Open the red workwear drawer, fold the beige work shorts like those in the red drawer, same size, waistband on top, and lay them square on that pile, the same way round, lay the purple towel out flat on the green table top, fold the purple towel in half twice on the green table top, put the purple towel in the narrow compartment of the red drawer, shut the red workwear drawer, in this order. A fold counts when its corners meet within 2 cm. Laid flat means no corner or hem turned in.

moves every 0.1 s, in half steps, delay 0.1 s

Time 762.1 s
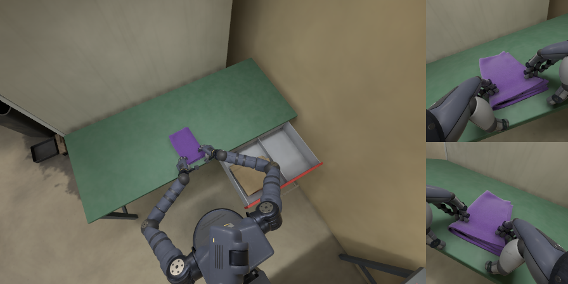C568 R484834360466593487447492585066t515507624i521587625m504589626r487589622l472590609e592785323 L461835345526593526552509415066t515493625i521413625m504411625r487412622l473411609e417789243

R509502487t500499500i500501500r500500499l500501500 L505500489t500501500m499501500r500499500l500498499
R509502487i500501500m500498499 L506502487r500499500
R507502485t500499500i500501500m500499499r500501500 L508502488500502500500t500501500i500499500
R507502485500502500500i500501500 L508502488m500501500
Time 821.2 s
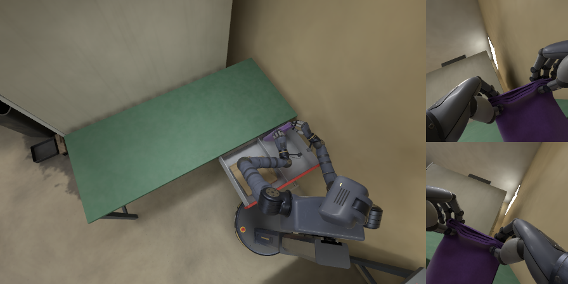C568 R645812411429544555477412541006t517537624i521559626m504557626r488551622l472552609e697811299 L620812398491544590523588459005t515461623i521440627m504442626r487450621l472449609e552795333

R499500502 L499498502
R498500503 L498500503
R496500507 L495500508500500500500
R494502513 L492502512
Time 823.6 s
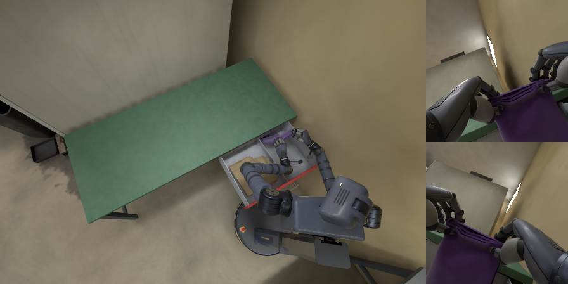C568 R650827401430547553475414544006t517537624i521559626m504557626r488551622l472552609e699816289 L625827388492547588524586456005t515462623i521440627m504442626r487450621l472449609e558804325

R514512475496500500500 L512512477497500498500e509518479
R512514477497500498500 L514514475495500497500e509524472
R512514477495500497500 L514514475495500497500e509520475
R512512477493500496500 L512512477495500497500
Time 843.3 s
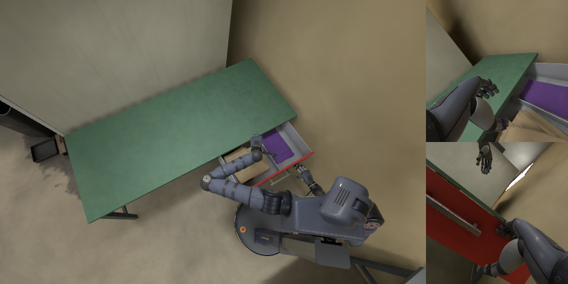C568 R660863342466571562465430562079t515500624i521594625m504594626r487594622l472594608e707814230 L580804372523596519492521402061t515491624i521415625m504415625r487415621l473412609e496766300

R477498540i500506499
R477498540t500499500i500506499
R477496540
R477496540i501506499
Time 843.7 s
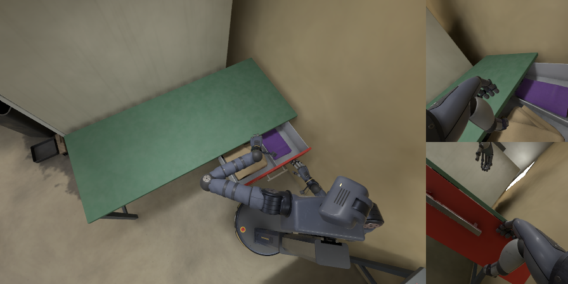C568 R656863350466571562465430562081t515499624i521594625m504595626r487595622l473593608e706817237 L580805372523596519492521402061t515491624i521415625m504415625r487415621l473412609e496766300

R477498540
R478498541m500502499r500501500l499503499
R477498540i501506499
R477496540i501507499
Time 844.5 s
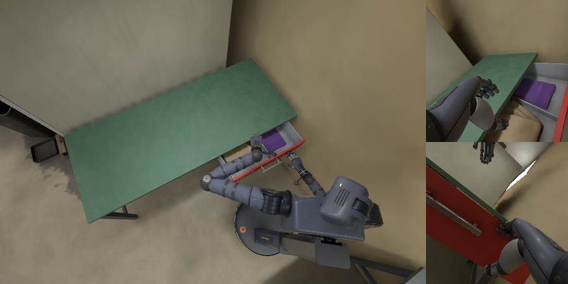C568 R647863366466571562465430562083t515498624i521596626m504597625r487596622l472596607e702821253 L580805372523596519492521402061t515491624i521415625m504415625r487415621l473412609e496766300

R477498540
R477498540i500507498
R477498540
R477498540l500502499
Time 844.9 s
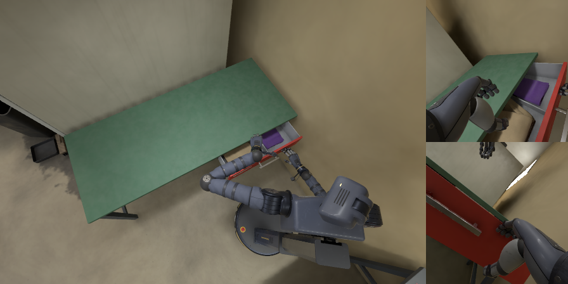C568 R643863374466571562465430562083t515498624i521596625m504596625r487596622l472596607e698822261 L580805372523596519492521402061t515491624i521415625m504415625r487415621l473412609e496766300

R477496540
R477496540
R477498540i501507499
R477498540t500499500m500501500r500501500
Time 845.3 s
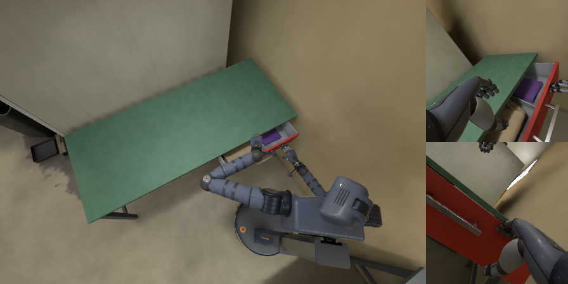C568 R639863382466571562465430562084t515498624i521597625m504596625r487596622l473596607e694822269 L580805372523596519492521402061t515491624i521415625m504415625r487415621l473412609e496766300

R477496540
R477496540i500507499
R479496536
R478496534m500501500r500501500l500503499
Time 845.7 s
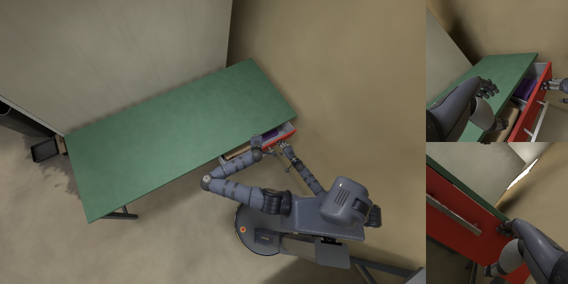C568 R634863389466571561465430562086t515497624i521599626m504597625r487597622l473596607e690821276 L580805372523596519492521402061t515491624i521415625m504415625r487415621l473412609e496766300

R480498530
R483498527t500499500
R488498523
R488498518
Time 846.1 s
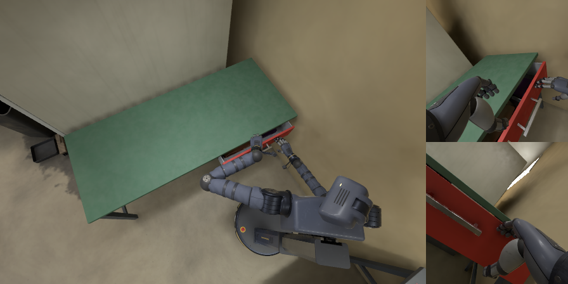C568 R631863395466571562465429562087t515496624i521599625m504598625r487598622l472598605e686820282 L580805372523596519492521402061t515491624i521415625m504415625r487415621l473412609e496766300

R490498515
R492498512i501504498
hold
R498498503i501504499
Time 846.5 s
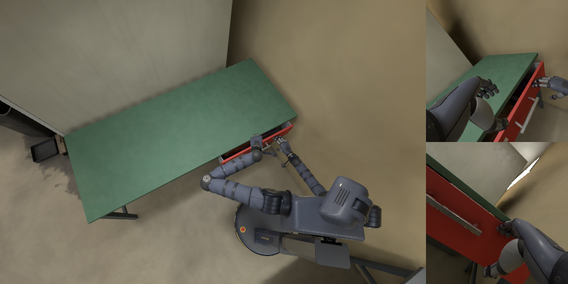C568 R630863397466571562465429562088t515496624i521599625m504598625r487598622l472598605e684820284 L580805372523596519492521402061t515491624i521415625m504415625r487415621l473412609e496766300

hold
Ri501503499
R498498503i501503499
R496500507
R495502508m500501500r500501500
R492502512
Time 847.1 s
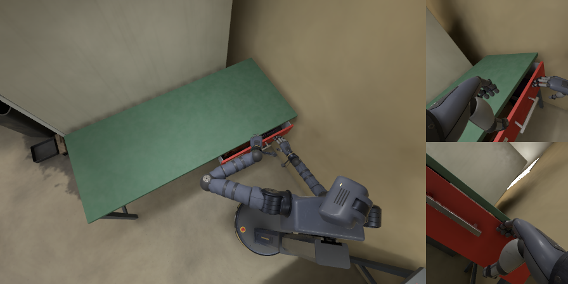C568 R630863397466571562466429562087t515496624i521599625m504598625r487598622l472598605e683819285 L580804372523596519492521402061t515491624i521415625m504415625r487415621l473412609e496766300

R491500513
R491500513i500503500
R492500512t500499500l500501500
R492500512
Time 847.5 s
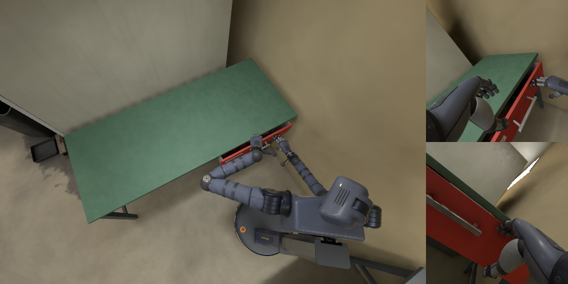C568 R629863399465571562466429562088t515496624i521599625m504598625r487599622l472598605e681819287 L580805372523596519492521402061t515491624i521415625m504415625r487415621l473412609e496766300

R492500512
R491500513
R491500513m500501500r500501500
R492500512
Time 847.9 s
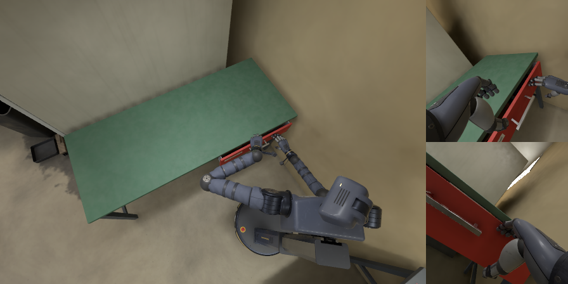C568 R627863402466571562466429562089t515495624i521599625m504598625r487599622l473598606e679818290 L580805372523596519492521402061t515491624i521415625m504415625r487415621l473412609e496766300

R492500512e497494515
R492500512e499494516
R494500513e496492517
R492500512e495492516
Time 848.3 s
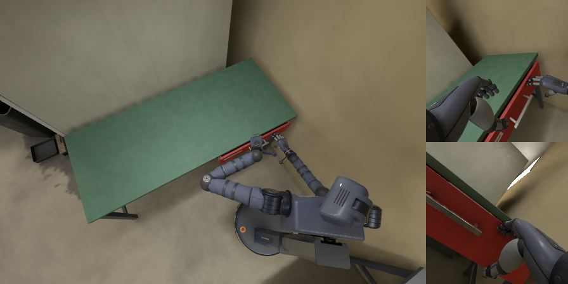C568 R626863404465571562466429562089t515495624i521599625m504599625r487599622l473598606e679817292 L580805372523596519492521402061t515491624i521415625m504415625r487415621l473412609e496766300

R492500512i501504499e495492516
R491500513e495492516
R491500513t500499500l499502499e493492515
R491500513e493492515
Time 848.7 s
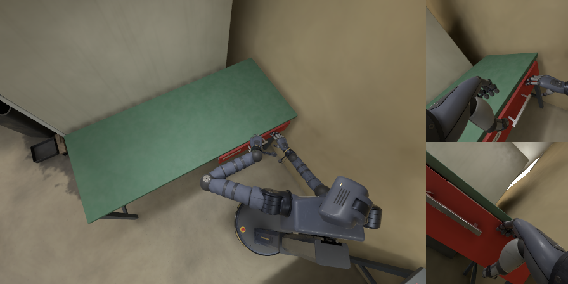C568 R625863406466571562466429562090t515494624i521599625m504599625r487599622l473598606e678815295 L580805372523596519492521402061t515491624i521415625m504415625r487415621l473412609e496766300

R492498512e495492516
R492498512l500502499e495490516
R492498512i500504499m500501500r500501500e494490517
R490500515e491490518
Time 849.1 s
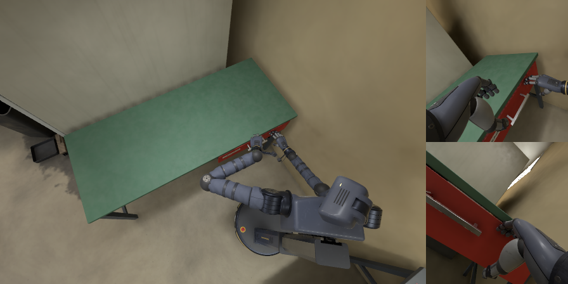C568 R624863408465570562466429562090t514494624i521598626m504599625r487599622l472598606e677814298 L580804371523596519492521402061t515491624i521415625m504415625r487415621l473412609e496766300

R489502517i500507499l500502499e490488520
R499504502i500508498e500502496
R500504500i500510497m500503500e502504494
Ri500509497m500501500
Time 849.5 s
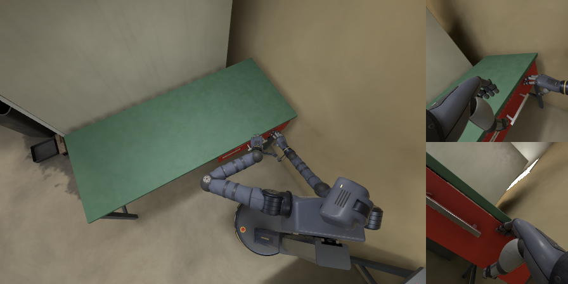C568 R624863407465570562466429561091t514493624i521600626m504600625r487600622l472599605e677814297 L580805371523596519492521402061t515491624i521415625m504415625r487415621l473412609e496766300

hold
hold
Ri500509496
R498500503t501498500i500511496m500502500r500503499l500502499
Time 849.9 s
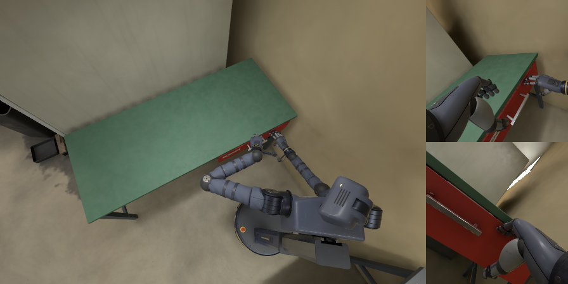C568 R624863407465570562466429561091t514493624i521599626m504600625r487600622l472600605e677814297 L580804371523596519493521402061t515491624i521415625m504415625r487415621l473412609e496766300

R499498497i500512496
R507494490498502499500
R513490480i500510496e532514476
R521490468497502498500i500502499
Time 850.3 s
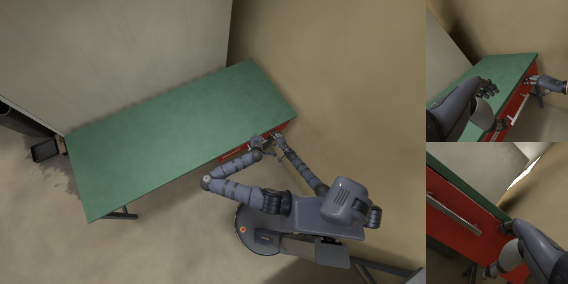C568 R625862406466571562466429562096t515491624i521609623m504602625r487603621l472601604e681816294 L580805372523596519493521402061t515491624i521415625m504415625r487415621l473412609e496766300

R526488460497502498500i500494502
R529486455i500493503m500501500l500501500
R533484450496502500500t500499500i500494502
R534482448
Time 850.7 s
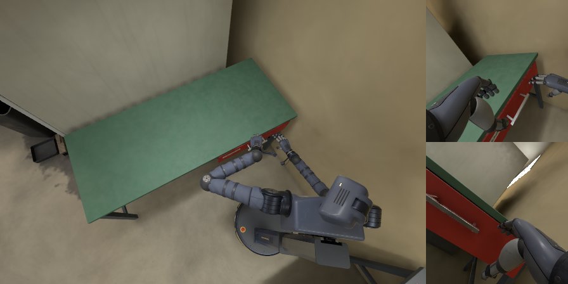C568 R631860397468572561466431564096t515491624i521605624m504603625r487603621l472601604e691819284 L580805372523596519492521402061t515491624i521415625m504415625r487415621l473412609e496766300

R535482446497502498500
R535484446497502498500i500501500r500501500
R534482448497502498500
R532482451497502498500
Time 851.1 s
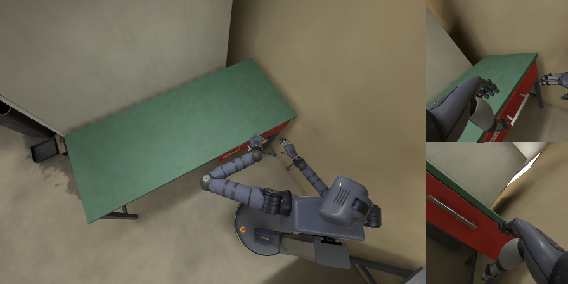C568 R638856385470575559466434567096t515490624i521604625m504603625r487604621l473600604e702820273 L580805372523596519492521402061t515491624i521415625m504415625r487415621l473412609e496766300

R529484452
R527488458498502499500m500501500l499502499
R523490465
R516490475498500499500
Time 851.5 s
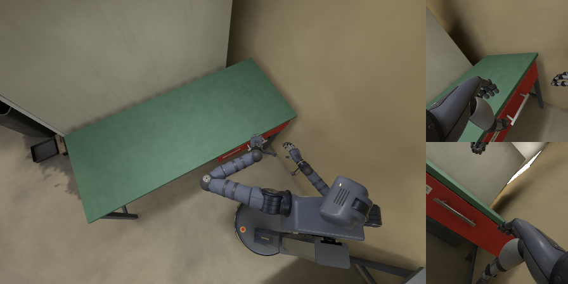C568 R645853376472576558466435568096t515491624i521604625m504603625r487604621l472601604e709819264 L580805372523596519492521402061t515491624i521415625m504415625r487415621l473412609e496766300

R511494483
R508498491498500499500
hold
hold
